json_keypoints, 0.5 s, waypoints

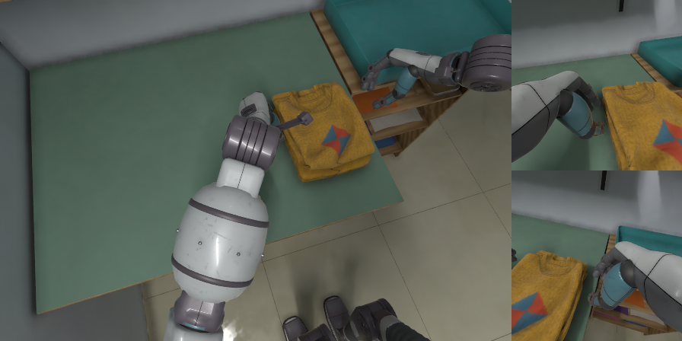R 595 -217 92, 2 41 -91, 100 -10 -2, 38, tips 21 29 153, 30 87 155, 6 88 155. L 598 56 75, 1 -43 -90, -100 -9 3, 37, tips 21 -29 153, 30 -87 154, 6 -87 155. Base. Camera 259 241 721, 35 -15 -93, -34 -94 2
{"right": {"points": [592.4, -266.0, 201.1, 565.4, -214.0, 92.3, 623.6, -219.6, 90.9], "thumb": [20.8, 28.5, 153.4], "index": [29.9, 87.2, 154.9], "middle": [5.8, 87.6, 154.6]}, "left": {"points": [596.3, 107.8, 183.4, 569.4, 53.5, 76.0, 626.5, 58.7, 74.4], "thumb": [21.4, -29.2, 153.0], "index": [29.9, -86.8, 154.3], "middle": [5.6, -87.1, 154.9]}, "base": [0.0, 0.0, 0.000]}

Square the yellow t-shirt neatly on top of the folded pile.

{"right": {"points": [590.5, -269.1, 184.2, 564.2, -214.9, 76.4, 622.4, -221.7, 74.7], "thumb": [20.9, 28.7, 153.3], "index": [29.9, 87.3, 154.9], "middle": [5.7, 87.7, 154.6]}, "left": {"points": [596.2, 107.4, 183.9, 569.1, 53.2, 76.4, 626.5, 58.3, 74.8], "thumb": [21.5, -28.9, 153.0], "index": [29.9, -87.1, 154.3], "middle": [5.6, -87.1, 155.1]}, "base": [0.1, -0.2, 0.000]}
